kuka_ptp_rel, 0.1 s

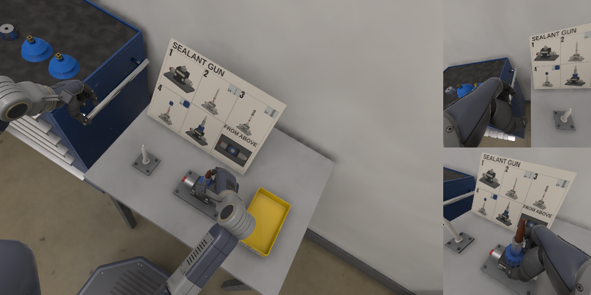R joints -69 21 73 102 12 -75 -5, 476 -38 115, -6 46 -89, 99 11 0, 36, tips 15 12 125, 15 82 126, 6 44 74, -10 41 66, -21 39 60. L joints 93 51 -78 121 48 -77 46, 435 324 237, 15 -31 -94, -91 -42 0, 28, tips 15 -17 124, 16 -77 125, 6 -43 74, -10 -40 66, -21 -39 59. Torso joints 711. Base. Camera 174 -118 959, 45 11 -88, 50 -85 15

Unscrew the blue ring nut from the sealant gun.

R: PTP_REL {A1 -9.66, A2 -0.84, A3 5.13, A4 1.83, A5 -7.98, A6 4.06, A7 12.23}
R: GRIP(36.3)
L: PTP_REL {A1 0.05, A2 0.03, A3 0.06, A4 0.02, A5 0.09, A6 -0.02, A7 -0.04}
L: GRIP(27.9)
